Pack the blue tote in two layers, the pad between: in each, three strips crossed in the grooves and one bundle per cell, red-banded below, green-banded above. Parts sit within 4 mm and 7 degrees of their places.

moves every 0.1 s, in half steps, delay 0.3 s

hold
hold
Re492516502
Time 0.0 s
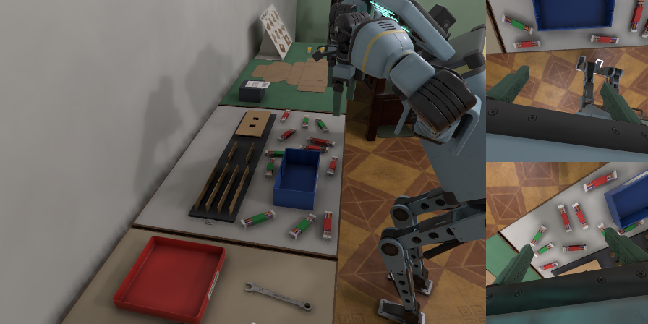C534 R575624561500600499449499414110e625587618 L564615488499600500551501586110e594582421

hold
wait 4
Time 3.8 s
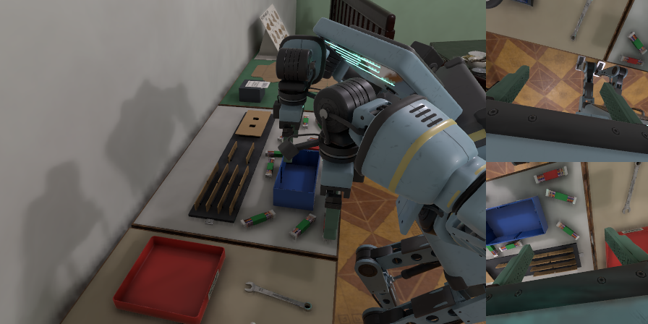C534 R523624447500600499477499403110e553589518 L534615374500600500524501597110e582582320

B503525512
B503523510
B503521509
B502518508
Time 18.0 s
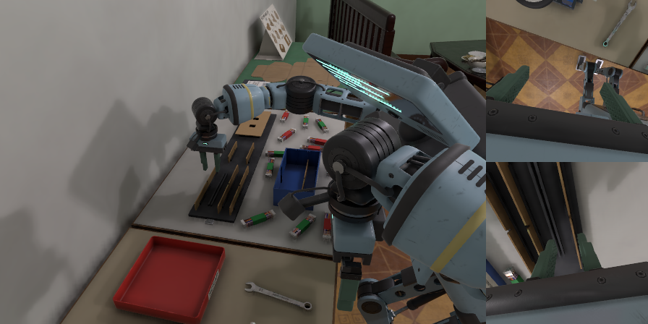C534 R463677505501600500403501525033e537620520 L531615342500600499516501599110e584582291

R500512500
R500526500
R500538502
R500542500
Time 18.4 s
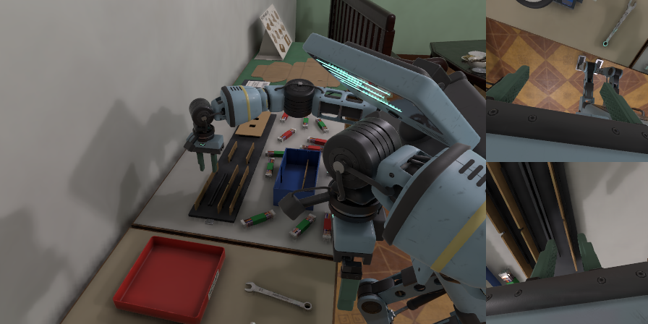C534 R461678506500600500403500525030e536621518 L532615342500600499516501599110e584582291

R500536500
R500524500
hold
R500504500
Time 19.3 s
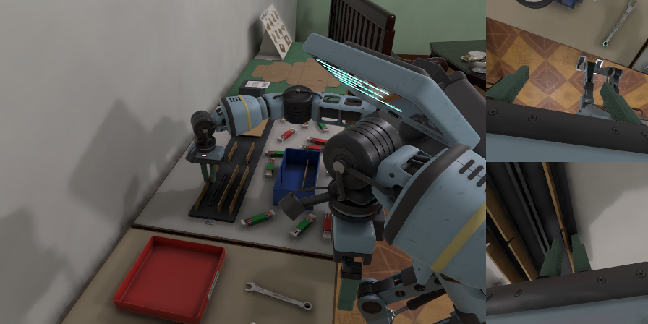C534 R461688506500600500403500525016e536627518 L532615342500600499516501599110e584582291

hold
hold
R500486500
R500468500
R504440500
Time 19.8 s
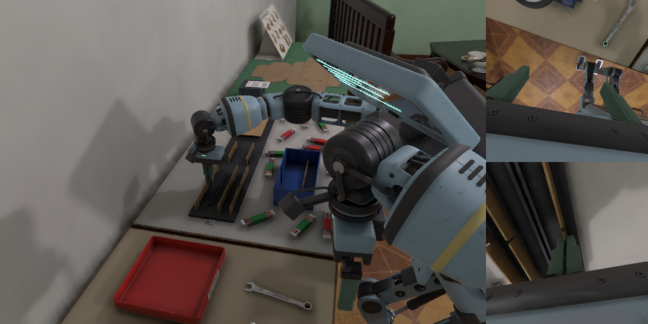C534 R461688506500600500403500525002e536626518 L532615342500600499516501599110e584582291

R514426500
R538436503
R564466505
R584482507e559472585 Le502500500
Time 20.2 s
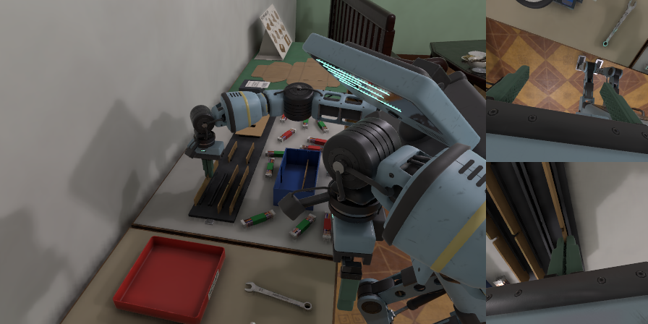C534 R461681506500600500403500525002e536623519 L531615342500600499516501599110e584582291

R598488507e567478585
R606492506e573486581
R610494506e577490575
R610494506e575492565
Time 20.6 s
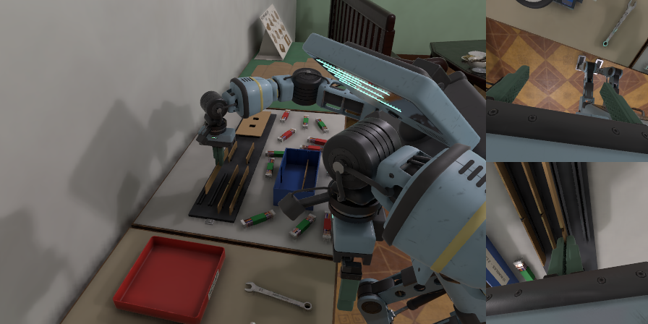C534 R473672507500600501403499525002e545616533 L531615342500600499516501599110e584582291

R610494506
R608494506
R608494506
R606494506
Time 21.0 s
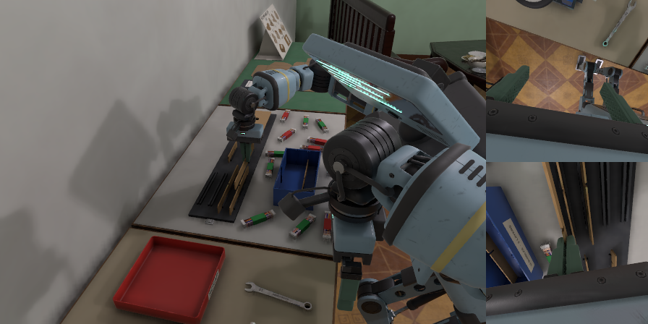C534 R496670508499600501403499525002e561613549 L532615342500600499516501599110e584582291

R602494506498500498500e577504535
R588494505
R560496503
R534498501
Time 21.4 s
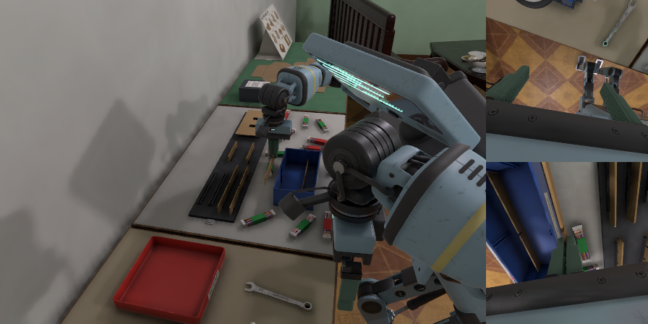C534 R519668509499600501403499525002e577614559 L532615342500600499516501599110e584582291

R514500500
hold
hold
R500514500
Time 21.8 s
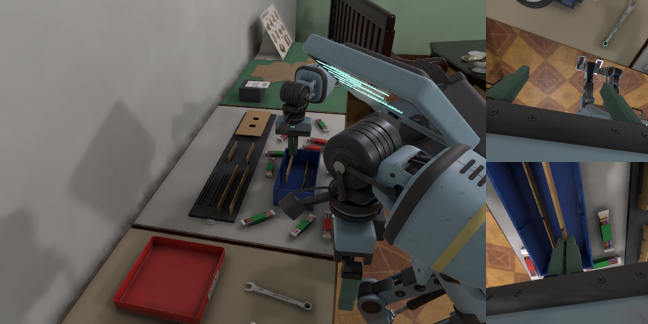C534 R532667510500600500403500525002e588616563 L532615342500600499516501599110e584582291

R500528500
R500532500
R500530500
R500538498
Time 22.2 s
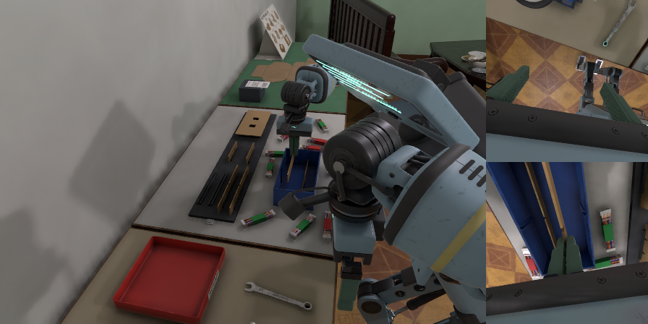C534 R533668510500600500403500525002e588616563 L532615342500600499516501599110e584582291

R500546498
R500556500
R500560500
R502548500e498512500
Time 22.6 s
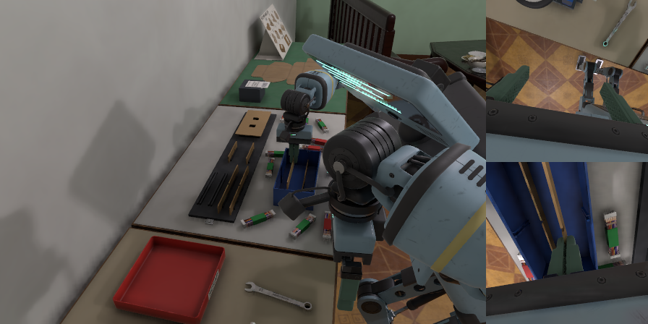C534 R533676510500600500403500525002e588619564 L532615342500600499516501599110e584582291

R502530500e498502500
R500514500
hold
hold
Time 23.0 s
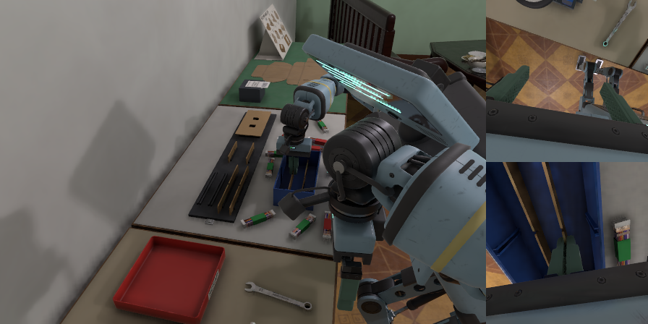C534 R533687510501600500403501525002e587622564 L532615342500600499516501599110e584582291

hold
R500500500500500500514
hold
hold
hold
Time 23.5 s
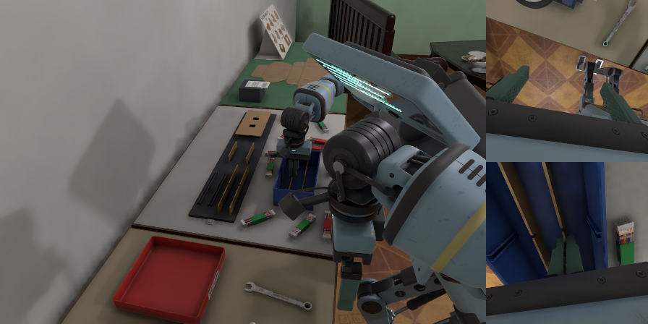C534 R533689510500600500403500525002e587622564 L532615342500600499516501599110e584582291

R500492500
R500476500
R500450500
R500422500
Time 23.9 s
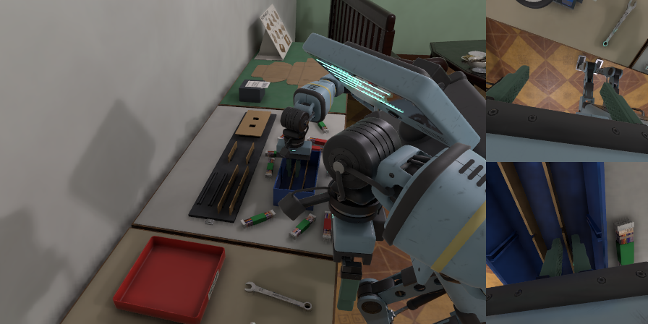C534 R533689510500600500403500525016e587622564 L532615342500600499516501599110e584582291

R490408506
R474410518
R453438535500500500517e488476492
R431484551e478488490
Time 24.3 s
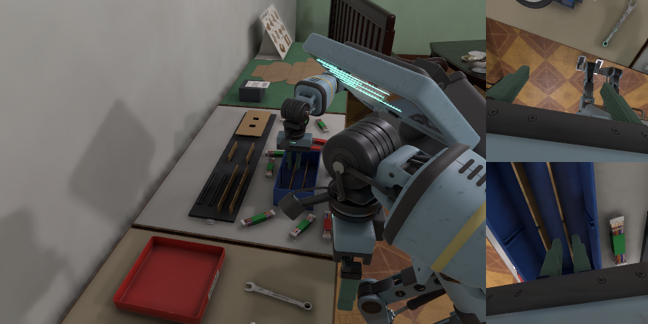C534 R533682510500600500403500525016e588620564 L531615342500600499516501599110e584582291

R417516563e472498490
R413524567
R413524569
R411524569
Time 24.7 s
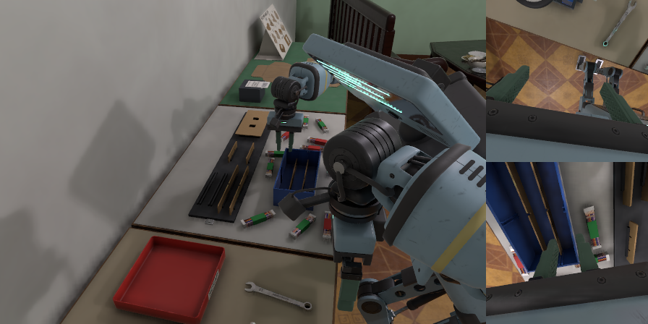C534 R526666515500600500403500525028e586615563 L532615342500600499516501599110e584582291

R411524567
R411526567
R411526567
R415524565e431508457
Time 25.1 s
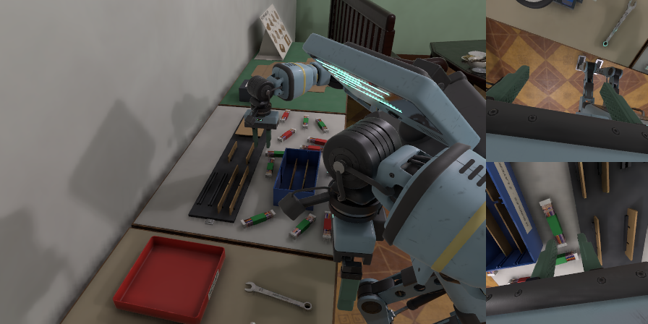C534 R505671532500600499403501525033e577617559 L532615342500600499516501599110e584582291

R431518553
R451512539
R472510522
R488504508
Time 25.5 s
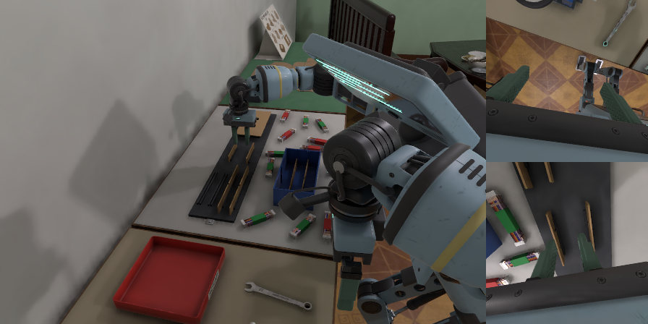C534 R486676546501600499403501525033e563619551 L532615342500600499516501599110e584582291

R496502502502500500500
hold
hold
R500512500502500500483
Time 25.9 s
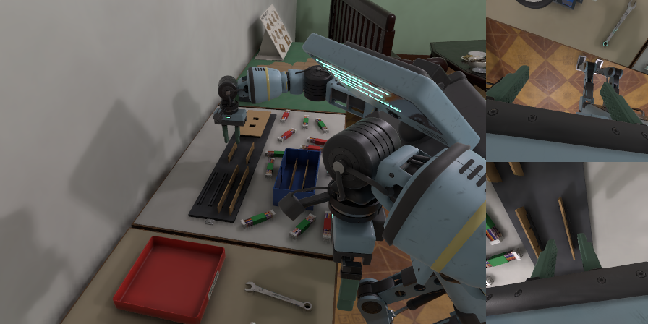C534 R479677551500600499403500525033e556620546 L531615342500600499516501599110e584582291

R500526500
R500536500500500500500
R500540500
R500534502
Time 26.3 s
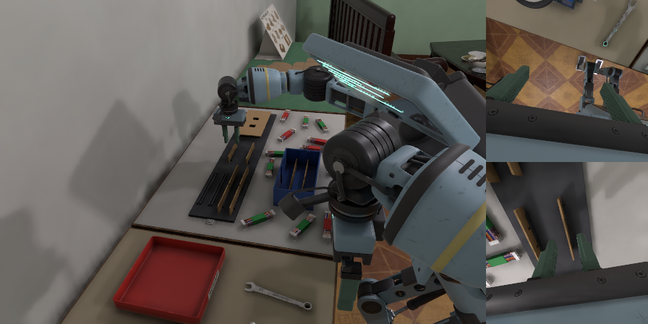C534 R479678551500600500403500525024e556621545 L532615342500600499516501599110e584582291

R500522500
R500510500
hold
hold
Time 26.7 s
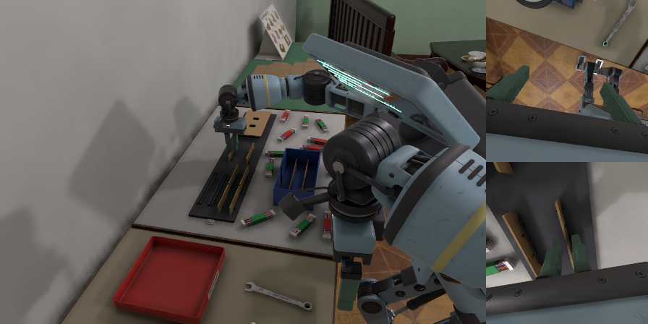C534 R479686551500600500403500525016e555624545 L532615342500600499516501599110e584582291

R500500500500500500484
hold
hold
hold
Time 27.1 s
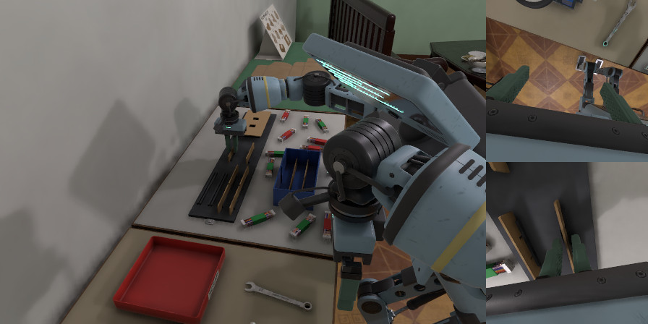C534 R479688551500600500403500525016e555625545 L532615342500600499516501599110e584582291

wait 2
R500486500
R500468498
R502440498500498500500
R508424494500494500500
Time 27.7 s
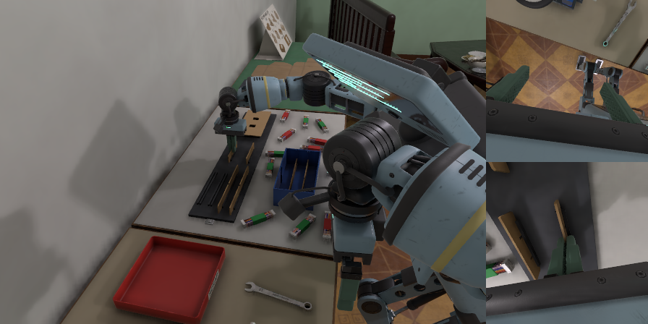C534 R479688551500600500403500525002e555625545 L532615342500600499516501599110e584582291

R522436482500482500500
R538464467500470500500
R545486463498464500500
R547494461498464498500e542490527
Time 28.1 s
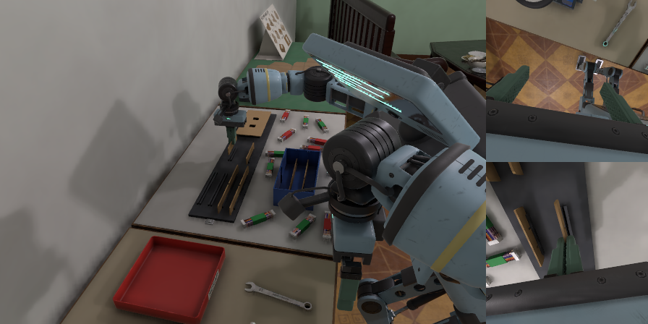C534 R480676550500600500403500523002e557620546 L531615342500600499516501599110e584582291

R547498459498464498500
R547496459500464498500
R547496461500464498500
R547496461498464500500
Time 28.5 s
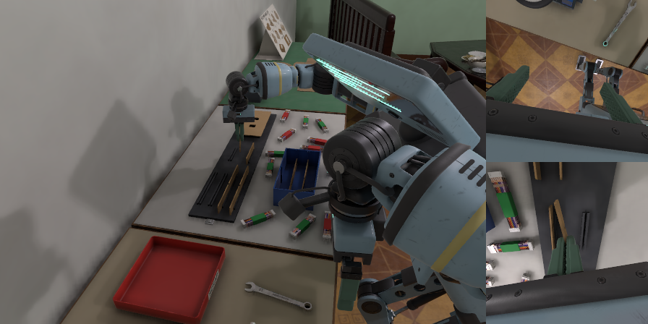C534 R489671543500600500400500499002e565617552 L532615343500600499516501599110e584582291

R547498461498462500500
R545496461500462498500
R545496459500464498500
R545496459498464500500
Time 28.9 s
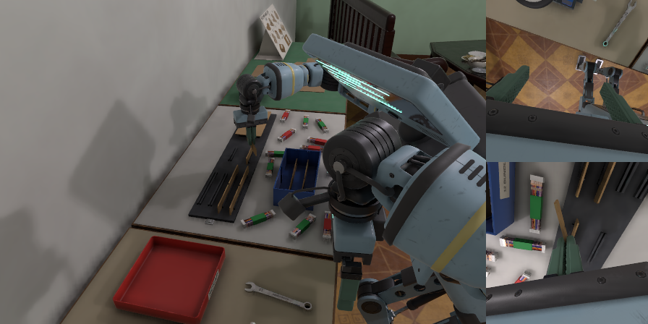C534 R498670535500600501403500475002e573617557 L532615342500600499516501599110e584582291

R547498459498464500500e524494510
R547496461498464498500
R545496461500464498500
R545496461500464500500
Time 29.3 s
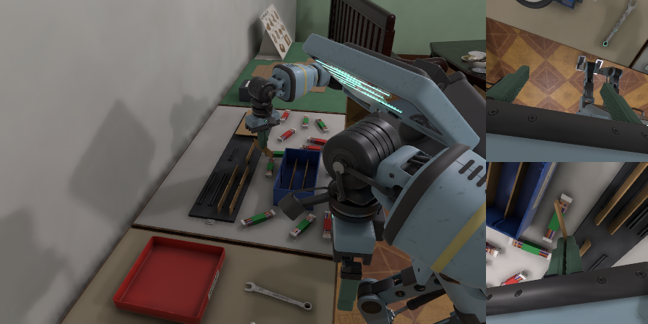C534 R509670526500600500416500446002e578617560 L531615342500600499516501599110e584582291

R547496459500462500500
R547496461498462498500
R545496461498464498500
R545496461500464500500
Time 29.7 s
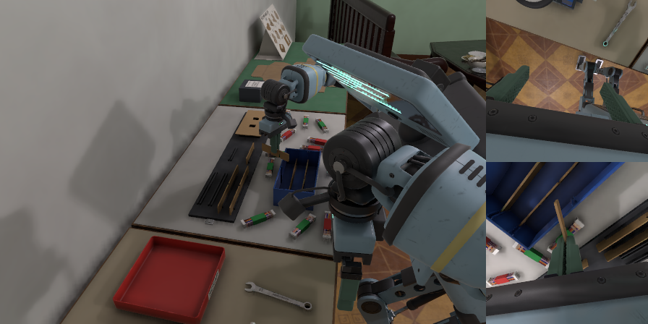C534 R519669517499600501433500425002e582616561 L531615342500600499516501599110e584582291

R545496461500464500500
R541496465500468498500
R530498476500476498500
R518500484498486500500e502490498
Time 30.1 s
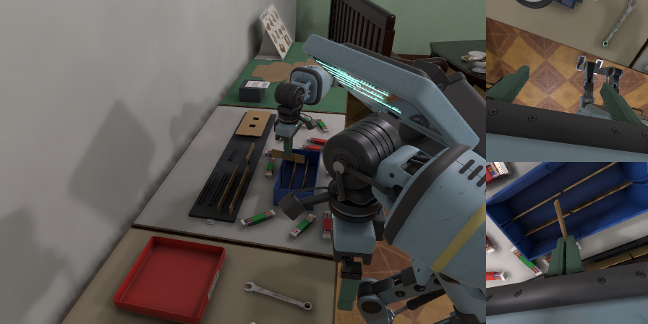C534 R529668509499600500457500410002e585617562 L532615342500600499516501599110e584582291

R510500492498494500500e504492500
R504500498500498500500
hold
hold
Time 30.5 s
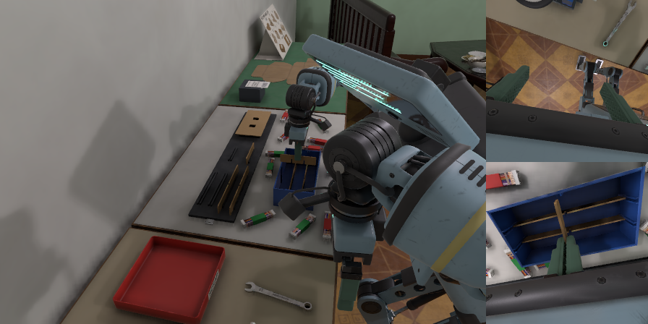C534 R536668503500600500474500403002e585616562 L532615342500600499516501599110e584582291

R500512500
R500526498
R500532498
R500530500
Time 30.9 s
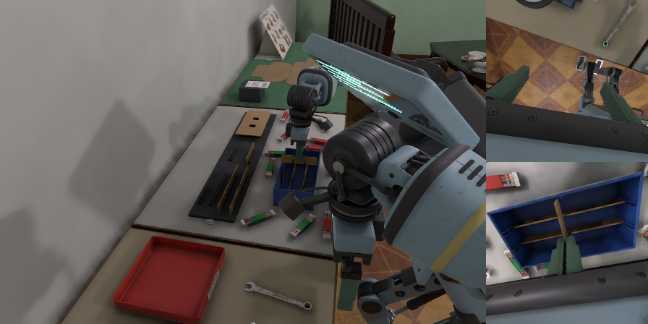C534 R536668503500600500475500403002e585616562 L532615342500600499516501599110e584582291

R500534500
R500540500
R500540500
R500536500
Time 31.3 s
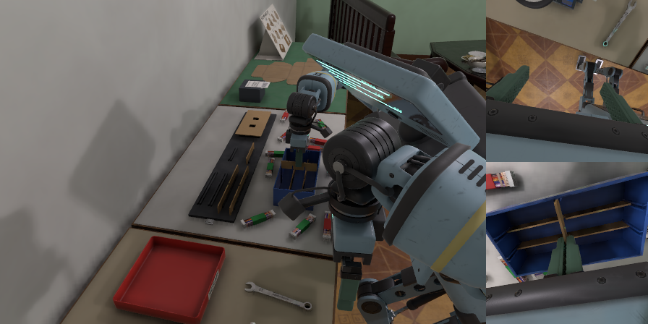C534 R536674503500600500475500403002e585618563 L532615342500600499516501599110e584582291

R502536500
R500536500
R500532500
R500524500
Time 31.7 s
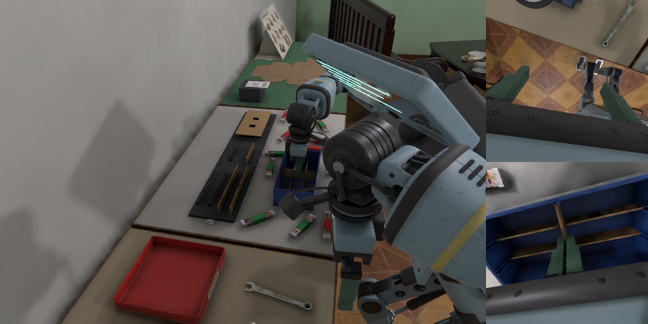C534 R536683503500600500475500403002e584621563 L532615342500600499516501599110e584582291

R500514500
hold
hold
R500502500500500498514
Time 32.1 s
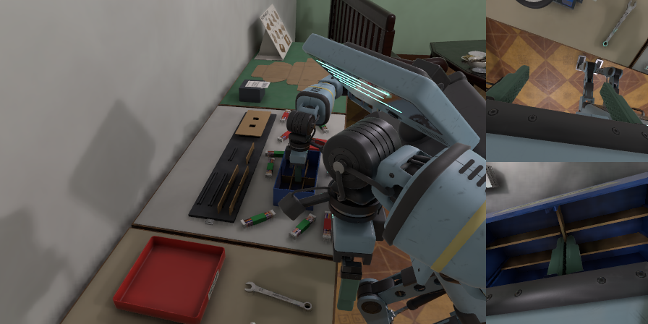C534 R536689503500600500475500403002e583624563 L532615342500600499516501599110e584582291

hold
hold
hold
R500492500e502490502
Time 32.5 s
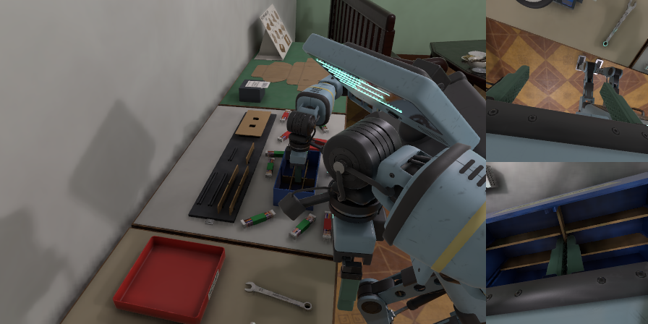C534 R536689503500600500475500403011e583624563 L532615342500600499516501599110e584582291

R500476500e504486502
R500450500e506480500
R500424500e508472500
R500404504e512462500
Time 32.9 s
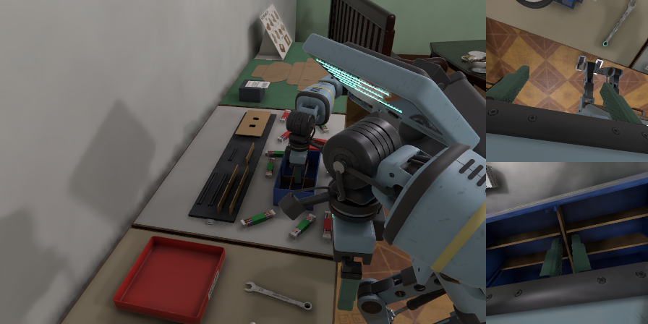C534 R536688503500600500475500403016e583624563 L532615342500600499516501599110e584582291

R502396508
R510416532498504496517
R523462570498506492500
R531502596498508490500
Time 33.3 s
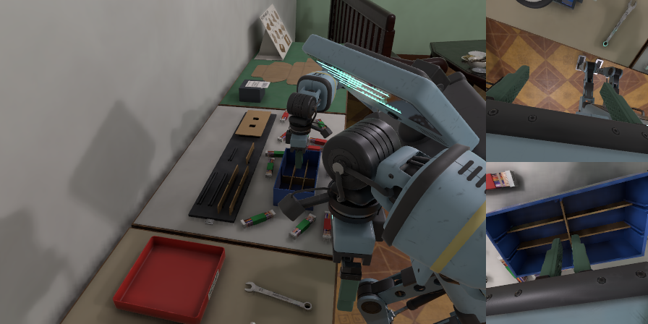C534 R536671503500600500475500403016e585618563 L531615342500600499516501599110e584582291

R536518603498508488500
R538520603498508488500
R536520601496508488500
R536520603496508488500
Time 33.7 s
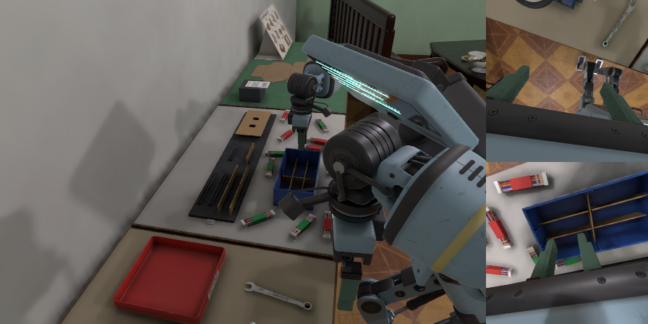C534 R542664519505600498470500404033e597619566 L532615343500600499516501599110e584583291

R536520603498508488500
R536520603498508488500
R536520603498508490500
R536518599498508490500
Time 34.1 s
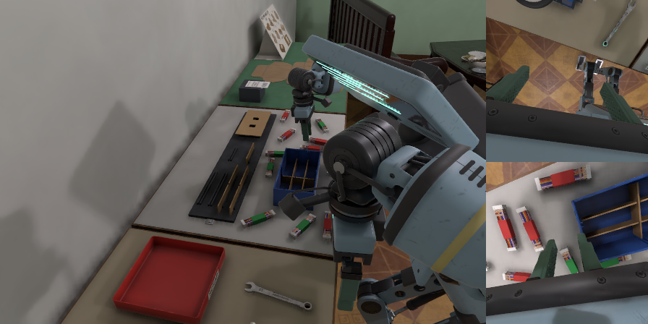C534 R549668541514599494465499406033e612626568 L532615342500600499516501599110e584583291

R533518598498508490500
R527516580498506492500
R519510554498504494500
R508504530500502496500
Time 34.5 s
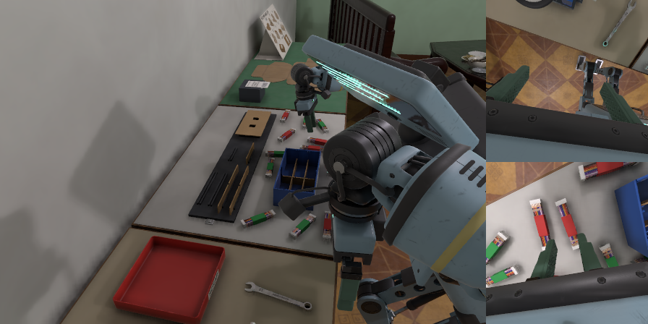C534 R557672563521597490459500409033e621629568 L532615342500600499516501599110e584583291

R502502512
hold
hold
R492508504500500500496
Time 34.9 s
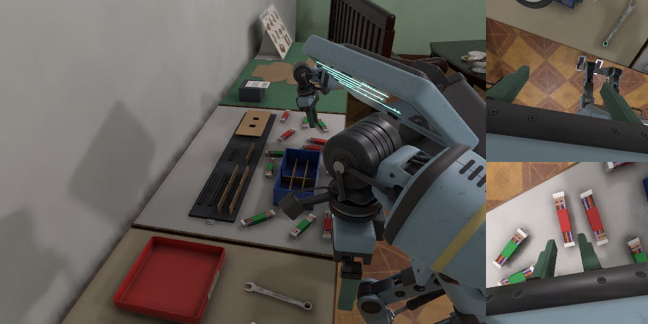C534 R561674573524596488456500410033e623630567 L532615342500600499516501599110e584582291

R486522508
R486544508
R490562506
R496560504
R500548502
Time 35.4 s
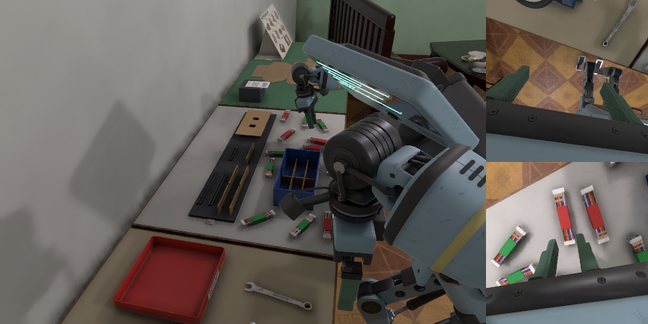C534 R559677574525596488457500410029e621629568 L532615342500600499516501599110e584582291

R500534500
R500522498
R500512500
hold
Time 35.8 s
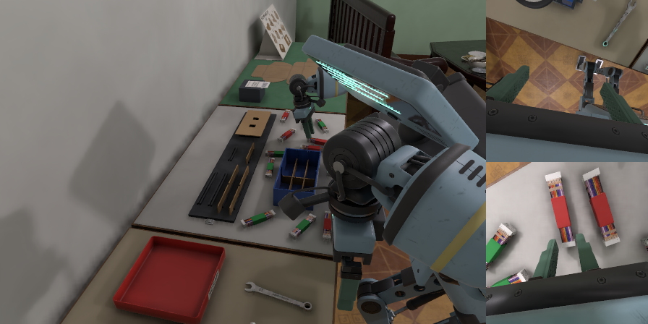C534 R558689575525596488456500410029e620630568 L532615342500600499516501599110e584582291

R500500500
R500500500500500500491
hold
hold
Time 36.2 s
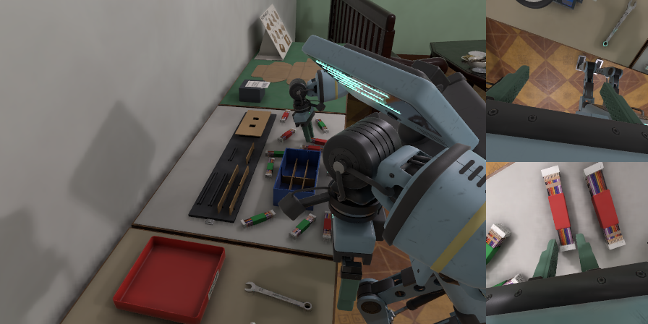C534 R558692575525596488456500410029e620630568 L532615342500600499516501599110e584582291

hold
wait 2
R500484500
R500464500
R498436498500502500500
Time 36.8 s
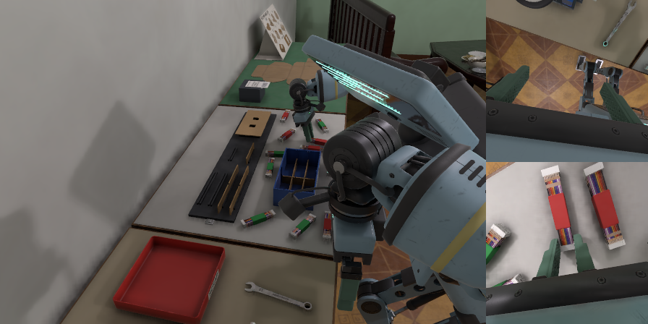C534 R558692575525596488456500410022e620630568 L532615342500600499516501599110e584582291

R498416490500504500500
R493422466502514502500
R489440440504528504500
R485462424504536506500
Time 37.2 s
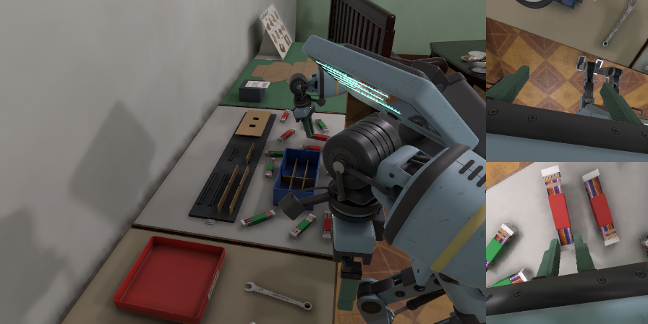C534 R558684575524596488456500410022e620630568 L532615342500600499516501599110e584582291

R485478418504536506500
R485486416504538506500
R485488418504538506500
R483486418506538506500
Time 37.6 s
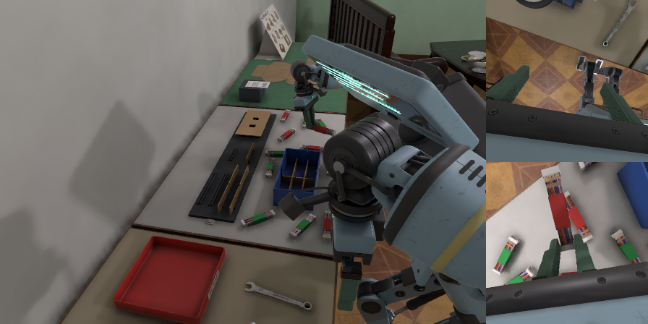C534 R556671564519597487441501419022e621629568 L532615342500600499516501599110e584582291

R485486418506538506500
R485486418506538506500
R485486420506538504500
R485484420506538504500
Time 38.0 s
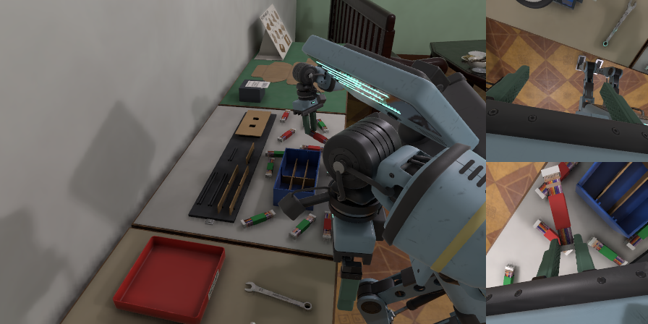C534 R553668546511599487421501438022e621628568 L532615342500600499516501599110e584582291

R485486422506538504500e454482501 Le500500500
R485486420506540502500
R485484420506540502500
R487486420508538500500
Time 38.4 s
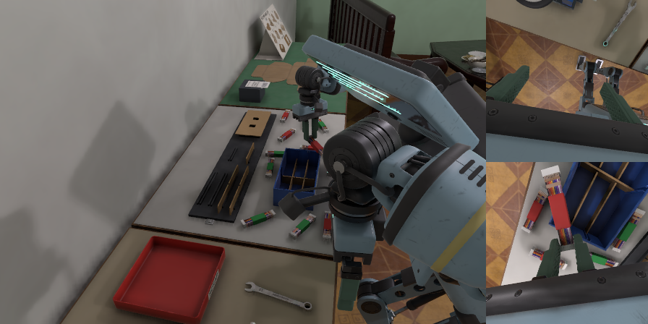C534 R549665529504599490407500463022e614627568 L532615342500600499516501599110e584582291

R487484422508538502500
R487486426506536502500
R489486430506534500500e424464475
R491490448506526498500e440466477
